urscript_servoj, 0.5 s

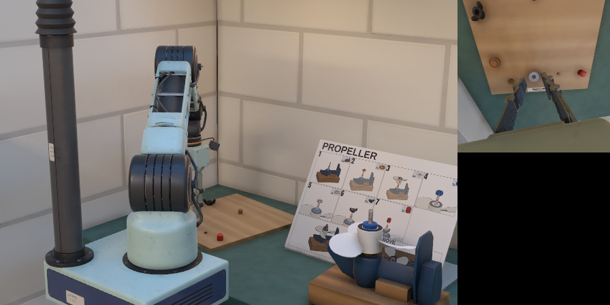R joints -38 57 0 65 0 58 38, 532 387 65, 0 0 -100, 0 -100 0, 40. Torso joints 382. Base. Camera -878 -900 744, 75 61 -26, 63 -77 0
servoj([-0.6555, 0.9987, -0.0001, 1.1379, 0.0029, 1.0099, 0.6569])
rq_move(181)
set_torso([0.382])
set_base([0.000, 0.000, 0.0000])

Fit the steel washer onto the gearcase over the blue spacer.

servoj([-0.6585, 1.0401, -0.0012, 1.1293, -0.0017, 0.9840, 0.6531])
